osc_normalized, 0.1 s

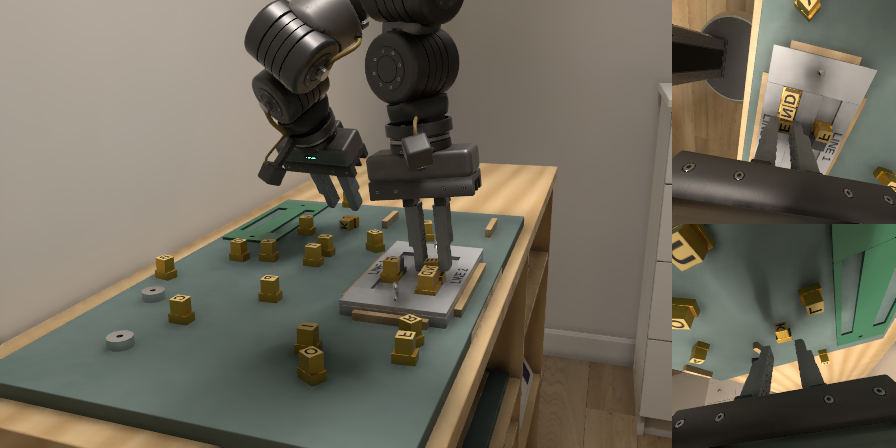R 576 -139 64, -6 -56 -83, 99 -11 0, 28. L 381 49 58, -12 -1 -99, 99 7 -12, 15. Base. Camera 165 732 307, 42 -86 -28, -90 -43 -3

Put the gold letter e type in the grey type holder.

[0.004, 0.002, -0.043, 0.000, 0.000, 0.000, 0.49, -0.002, 0.004, -0.007, -0.001, -0.039, 0.001, 1.00, 0.000, 0.000, 0.000]
